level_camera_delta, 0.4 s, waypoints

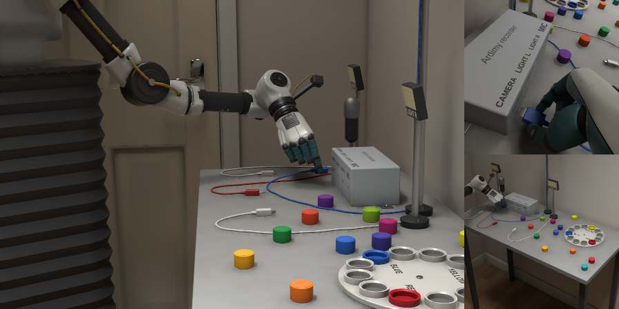R 188 340 1487, 41 91 0, 1 -1 -100, 8, tips 16 30 124, 16 62 125, 7 45 63, -10 43 57, -22 41 52. Base. Camera 1202, -1 20 98, 100 3 0

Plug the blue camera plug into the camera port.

R502500500500493500492t501507498i501493498m500500500r500500500l500500500 B500500500
